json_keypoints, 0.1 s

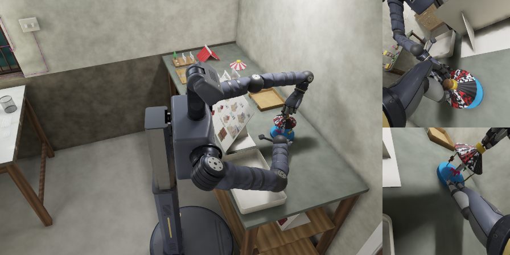R 523 209 4, 3 4 -100, 55 83 5, 29, tips 56 104 74, 26 143 97, 5 153 102, -18 145 98, -40 123 85. L 591 350 168, 0 0 -100, 74 68 0, 33, tips 15 -23 124, 23 -71 125, 7 -71 125, -10 -40 66, -21 -39 59. Base. Camera -22 -912 1273, 4 74 -68, 100 -8 -3
{"right": {"points": [519.6, 204.4, 124.1, 509.4, 188.6, 3.1, 536.7, 229.6, 5.5], "thumb": [55.8, 103.9, 74.1], "index": [26.4, 143.1, 97.0], "middle": [4.7, 153.2, 102.0], "ring": [-17.8, 144.8, 97.6], "little": [-39.6, 122.8, 84.9]}, "left": {"points": [590.9, 350.1, 288.0, 610.2, 367.6, 167.9, 571.1, 331.7, 168.1], "thumb": [14.5, -22.9, 124.3], "index": [23.4, -70.8, 125.0], "middle": [6.6, -71.2, 125.5], "ring": [-9.7, -40.0, 66.1], "little": [-21.3, -38.6, 59.5]}, "base": [0.0, 0.0, 0.000]}

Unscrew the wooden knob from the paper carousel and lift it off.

{"right": {"points": [521.9, 205.6, 116.3, 512.2, 191.3, -3.7, 531.4, 219.6, -3.7], "thumb": [56.0, 104.0, 74.2], "index": [26.4, 143.5, 96.7], "middle": [4.2, 138.0, 116.1], "ring": [-17.9, 144.8, 97.6], "little": [-39.7, 122.1, 85.5]}, "left": {"points": [592.5, 351.5, 287.1, 611.8, 370.2, 167.1, 572.7, 334.1, 167.0], "thumb": [14.0, -22.7, 124.3], "middle": [6.6, -71.3, 125.5], "ring": [-9.8, -40.4, 65.7], "little": [-21.1, -38.6, 59.5]}}
